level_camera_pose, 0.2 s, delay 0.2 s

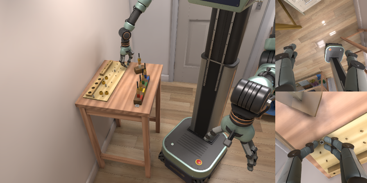R -131 813 1276, -5 100 -4, -70 -6 -71, 15, tips 0 -16 146, 12 16 147, -12 15 146. L 256 581 375, 0 100 0, -72 0 69, 126, tips 0 75 145, 12 -74 147, -12 -74 147. Base. Camera 850, -4 65 76, 100 6 0
R467703569495600496430494429015t500500500i500500500m500500500 L564645344500600500428500569126t500500500i500500500m500500500 B500500500

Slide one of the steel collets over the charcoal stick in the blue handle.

R467705569495600496430494429015
